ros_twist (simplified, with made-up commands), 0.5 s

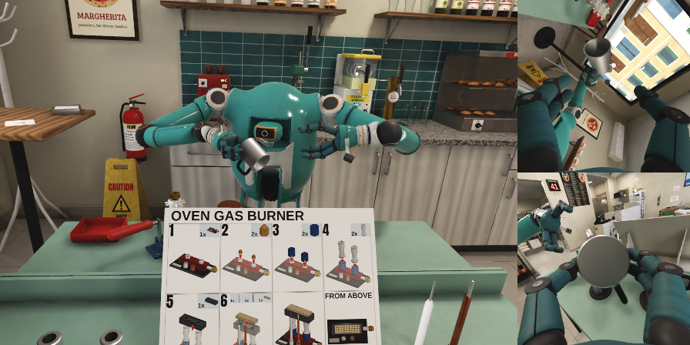R 473 -24 269, 62 79 -4, 78 -62 -13, 58, tips 0 -39 145, 12 37 147, -12 36 146. L 475 145 309, 3 -98 -18, 61 -12 79, 89, tips 0 54 145, 12 -53 147, -12 -53 147. Base. Camera 1465 152 570, -93 -13 -35, -15 99 4

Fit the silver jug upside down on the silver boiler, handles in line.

right_twist: {linear: {x: 0.071, y: 0.081, z: -0.011}, angular: {x: -0.60, y: 0.41, z: 0.00}}
right_gripper: {position: 0.043}
right_thumb: {thumb_x: 0.000, thumb_y: 0.000, thumb_z: 0.000}
right_index: {index_x: 0.000, index_y: 0.000, index_z: 0.000}
right_middle: {middle_x: 0.000, middle_y: 0.000, middle_z: 0.000}
left_twist: {linear: {x: 0.001, y: 0.074, z: 0.028}, angular: {x: 0.00, y: 0.01, z: 0.18}}
left_gripper: {position: 0.089}
left_thumb: {thumb_x: 0.000, thumb_y: 0.000, thumb_z: 0.000}
left_index: {index_x: 0.000, index_y: 0.000, index_z: 0.000}
left_middle: {middle_x: 0.000, middle_y: 0.000, middle_z: 0.000}
cmd_vel: {linear: {x: 0.000, y: 0.000}, angular: {z: 0.000}}
